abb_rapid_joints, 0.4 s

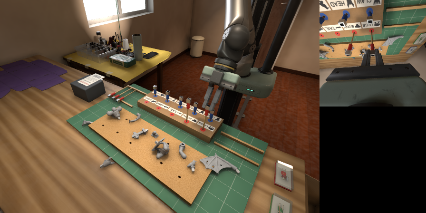R joints 27 30 42 99 -45 35 42, 663 27 151, 50 -4 -87, 7 100 0, 13. Torso joints 448. Base. Camera 1122 138 491, -66 -44 -61, -56 83 0
MoveAbsJ [27.3,29.8,41.7,98.9,-45.3,34.7,42.0], vmax, fine, tool0;
g_MoveTo 13.4;
Set_torso [448.4];
Set_base [0.0,0.0,0.0];

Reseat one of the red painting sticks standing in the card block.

MoveAbsJ [27.0,30.0,41.3,99.1,-45.6,34.4,42.3], vmax, fine, tool0;
g_MoveTo 0.4;
Set_base [-0.2,0.0,0.0];
